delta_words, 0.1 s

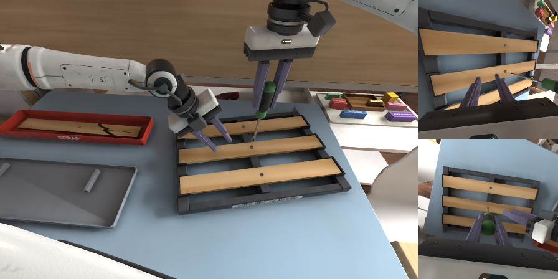R 137 280 371, 0 100 -2, -99 0 -13, 29. L 35 415 357, 51 86 8, 83 -51 24, 41. Base. Head 16 48. Camera 497, 0 75 66, 100 0 0

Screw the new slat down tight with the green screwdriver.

R right 1 down 11 tipaway 0 close 29 L left 5 near 1 tipnear 2 ccw 3 tipright 1 B500500500
